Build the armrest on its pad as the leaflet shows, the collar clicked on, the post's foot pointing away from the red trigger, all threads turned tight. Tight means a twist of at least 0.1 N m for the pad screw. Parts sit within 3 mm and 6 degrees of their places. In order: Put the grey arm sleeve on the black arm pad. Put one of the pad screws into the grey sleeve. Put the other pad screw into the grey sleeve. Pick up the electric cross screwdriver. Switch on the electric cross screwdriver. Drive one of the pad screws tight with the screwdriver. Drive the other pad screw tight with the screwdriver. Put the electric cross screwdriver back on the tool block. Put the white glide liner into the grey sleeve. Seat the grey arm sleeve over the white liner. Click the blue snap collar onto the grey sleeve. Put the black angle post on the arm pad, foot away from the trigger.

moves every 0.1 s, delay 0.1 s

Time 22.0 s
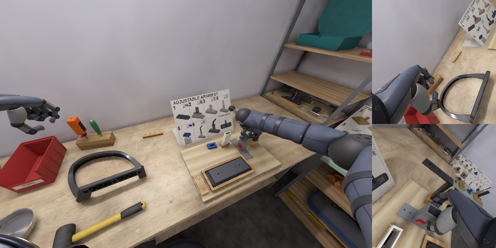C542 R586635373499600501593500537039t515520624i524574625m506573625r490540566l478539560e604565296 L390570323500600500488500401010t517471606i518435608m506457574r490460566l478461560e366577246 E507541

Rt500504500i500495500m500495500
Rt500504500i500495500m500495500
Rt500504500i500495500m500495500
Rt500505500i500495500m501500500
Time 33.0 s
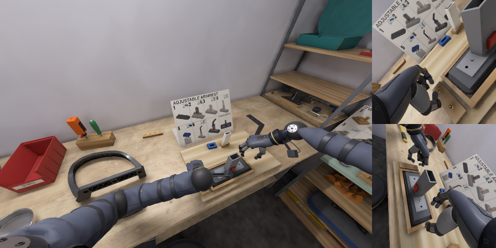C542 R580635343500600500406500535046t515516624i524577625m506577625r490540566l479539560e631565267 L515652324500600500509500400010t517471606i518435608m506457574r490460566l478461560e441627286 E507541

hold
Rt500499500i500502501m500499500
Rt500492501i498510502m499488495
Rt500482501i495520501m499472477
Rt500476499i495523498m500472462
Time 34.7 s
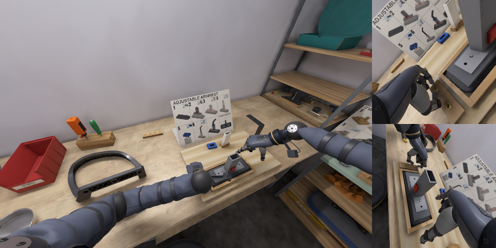C542 R580635343500600500406500535071t515488623i515605624m506543575r490540566l479539560e631565267 L515657324500600500508500400010t517471606i518435608m506457574r490460566l478461560e440628283 E507541

L500504500
L500501500
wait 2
Lt500495500i500505500
hold
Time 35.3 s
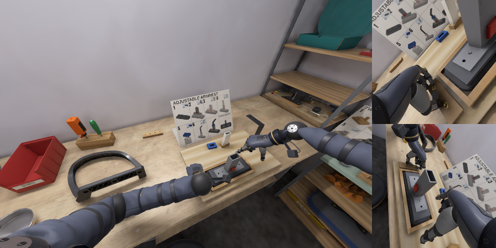C542 R580635343500600500406500535071t515488623i515605624m506543575r490540566l479539560e631565267 L515659323500600500509500400010t517471606i518435608m506457574r490460566l478461560e440629283 E507541

Li500505500
Li500505500
Lt500499500i501505500
Lt500498500i501505500
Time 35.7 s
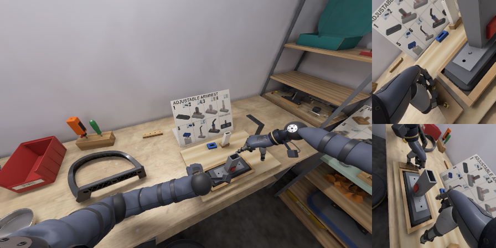C542 R580635343500600500406500535071t515488623i515605624m506543575r490540566l479539560e631565267 L515659323500600500509500400002t517466606i518440608m506457574r490460566l478461560e440629283 E507541

Lt500501500i500501500
Lt500500499i500501499m500500499r500500498l501500499
Lm500500498r500500497l501500498
Lt500498499i500502499m500500497
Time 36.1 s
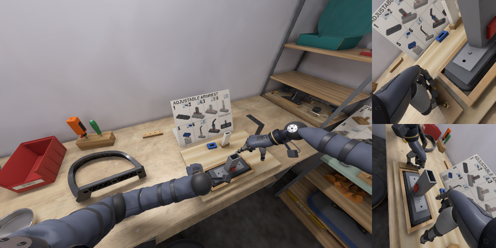C542 R580635343500600500406500535071t515488623i515605624m506543575r490540566l479539560e631565267 L515659323500600500509500400002t517467606i519443608m506457574r490460566l479461560e440629283 E507541

Lr500500498l500499498
hold
Lm500500499
L500498500
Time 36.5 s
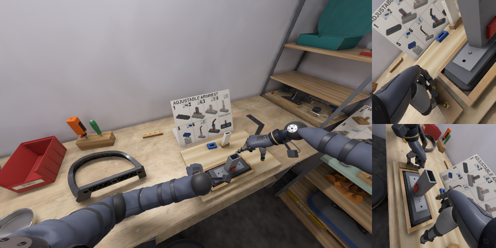C542 R580635343500600500406500535071t515488623i515605624m506543575r490540566l479539560e631565267 L515659323500600500509500400001t517466606i519443608m506457571r490460563l479460557e440629283 E507541

L500497500
L500496500
L500496500
hold
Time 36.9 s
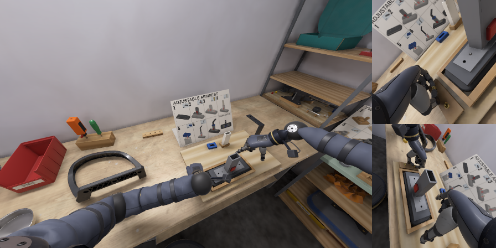C542 R580635343500600500406500535071t515488623i515605624m506543575r490540566l479539560e631565267 L515658323500600500509500400001t517466606i518443608m506457570r490460563l479460557e440629283 E507541

L500499500
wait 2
L500499500
L500493500
L502487500
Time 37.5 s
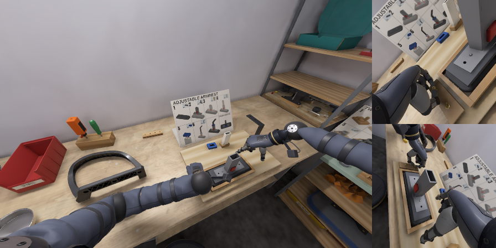C542 R580635343500600500406500535071t515488623i515605624m506543575r490540566l479539560e631565267 L515657324500600500509500400001t517466606i518443608m506457570r490460563l479460557e440628284 E507541

L513484502
L527483504e529493512
L540484506e541490513
L547487507e545485515
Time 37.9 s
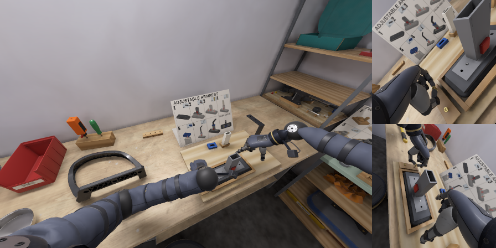C542 R580635343500600500406500535071t515488623i515605624m506543575r490540566l479539560e631565267 L524649325500600500509500400001t517466606i518443608m506457570r490460563l479460557e452626288 E507541

L543494506e536480519
L532500505e524479519
L517505503e511487512
L505508500e501494506
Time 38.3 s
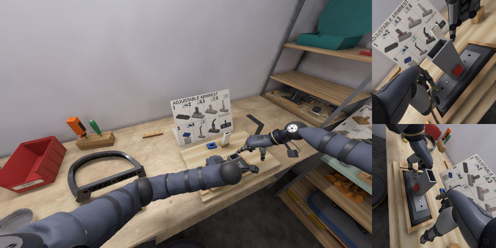C542 R580635343500600500406500535071t515488623i515605624m506543575r490540566l479539560e630565267 L540648328499600500509500400001t517466606i518443608m506457570r490460563l479460557e464618295 E507541

L499506499e497496505
L499502500e497496505
Le498498503
hold
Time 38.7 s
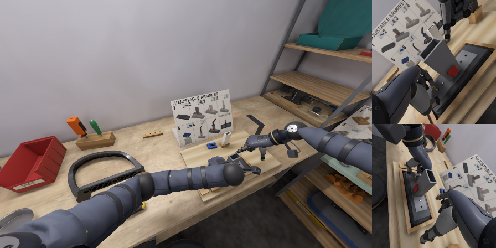C542 R580635343500600500406500535071t515488623i515605624m506543575r490540566l479539560e631565267 L541650328500600500509500400001t517466606i518443608m506457570r490460563l479460557e463616297 E507541

hold
hold
L500501500e500498503
L501502500e500496505
L501502500e499495505
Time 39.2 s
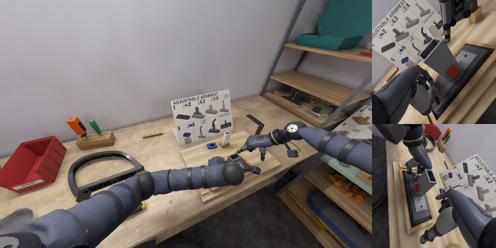C542 R580635343500600500406500535071t515488623i515605624m506543575r490540566l479539560e631565267 L541650328500600500509500400001t517466606i518443608m506457570r490460563l479460557e463615298 E507541

L500502500e499494505
Le498495505
hold
L500500500e499497504
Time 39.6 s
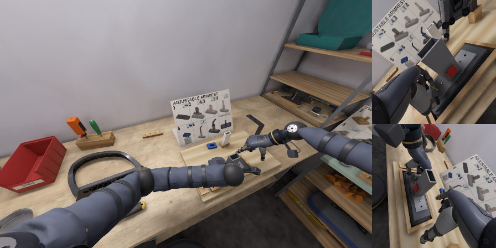C542 R580635343500600500406500535071t515488623i515605624m506543575r490540566l479539560e631565267 L541651328500600500509500400001t517466606i518443608m506457570r490460563l479460557e462614300 E507541

hold
hold
hold
hold
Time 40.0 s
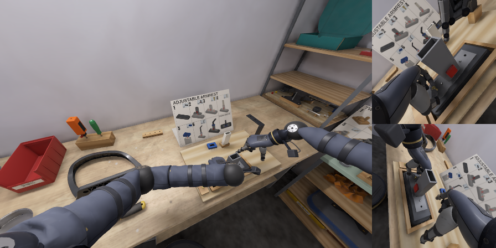C542 R580635343500600500406500535071t515488623i515605624m506543575r490540566l479539560e631565267 L541651328500600500509500400001t517466606i518443608m506457570r490460563l479460557e462613301 E507541

L500501500e499495504
Le499493506
hold
Le499496503
